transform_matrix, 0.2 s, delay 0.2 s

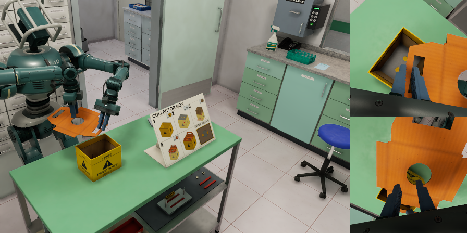R 438 -83 280, 1 2 -100, -61 79 0, 29. L 551 -27 225, 7 -49 -87, -96 -26 7, 11. Base. Camera 1460 -784 1001, -47 71 -52, 81 59 7
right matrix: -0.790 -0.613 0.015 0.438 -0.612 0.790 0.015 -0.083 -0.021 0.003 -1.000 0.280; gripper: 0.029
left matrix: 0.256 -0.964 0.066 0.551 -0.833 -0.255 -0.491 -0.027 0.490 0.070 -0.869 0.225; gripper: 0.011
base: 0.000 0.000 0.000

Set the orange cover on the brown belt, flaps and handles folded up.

right matrix: -0.701 -0.713 0.000 0.438 -0.713 0.701 -0.001 -0.077 0.001 0.000 -1.000 0.271
left matrix: -0.002 -1.000 -0.004 0.571 -0.828 0.004 -0.561 -0.076 0.561 0.002 -0.828 0.236; gripper: 0.009
